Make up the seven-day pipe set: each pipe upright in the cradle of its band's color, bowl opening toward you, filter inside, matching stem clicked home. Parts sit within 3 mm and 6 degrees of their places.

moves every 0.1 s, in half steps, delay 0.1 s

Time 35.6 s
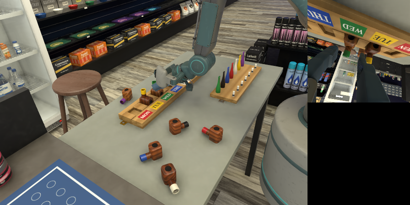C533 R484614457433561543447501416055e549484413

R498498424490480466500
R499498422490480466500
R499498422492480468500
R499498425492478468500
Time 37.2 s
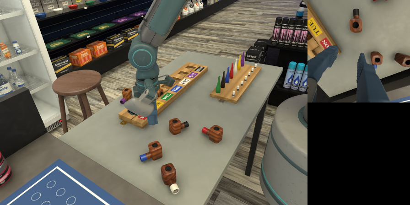C533 R483613396504599510515509402055e541477379

R502496436500480467500
R502502439500482467500
R504506443502482469500
R504510455502486472500
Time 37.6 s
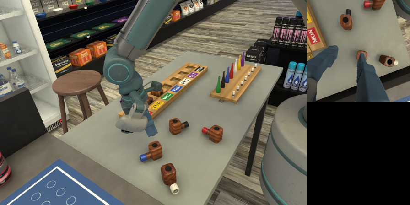C533 R483613383525596513531504405055e533483371

R503514465501490479500
R504518479500494489500
R502518489
R504510496
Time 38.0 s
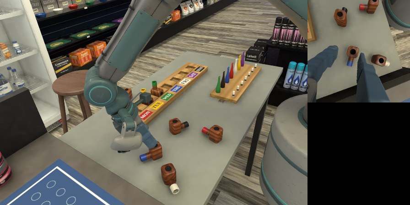C533 R483616375539591517539500408055e526491366

hold
hold
hold
R501516501
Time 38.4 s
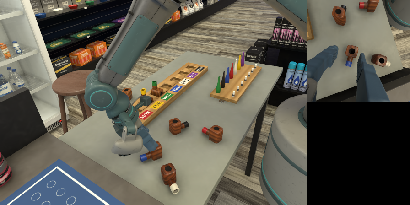C533 R483618374539591516539500408055e525492365

R503536503
R504554501
R503556500
R503542500
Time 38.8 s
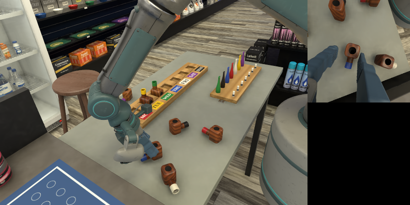C533 R483627375539590516539499408055e522497366

R503524500
R503508500
hold
hold
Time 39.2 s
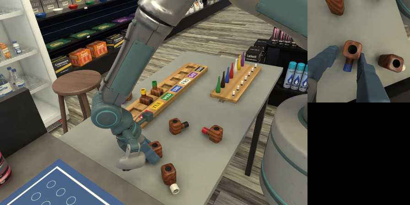C533 R483632375539591516539500408055e519501366

R503498500501500501460
R503498500500500500460
R501496499500500500460
R503496500500500500462
hold
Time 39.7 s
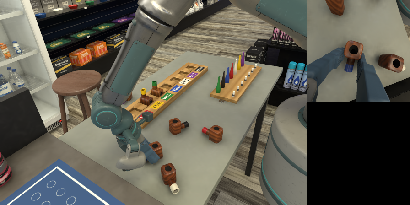C533 R483632375539591517539500408037e519501366

hold
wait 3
R501482499
R501466501500500503500
R502450510500502511500
